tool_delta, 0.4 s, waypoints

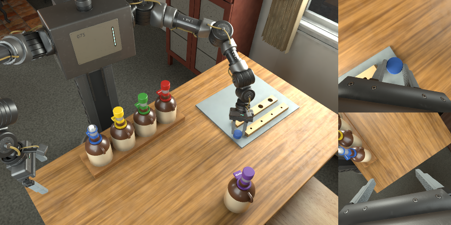R -404 845 463, 24 97 7, 28 0 -96, 110. L 347 1177 880, -5 91 -41, -99 1 15, 42. Base. Camera 1234, 0 76 65, 100 0 0

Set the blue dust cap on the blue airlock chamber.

R499500500500500500500 L557593453495503508492 B500500500
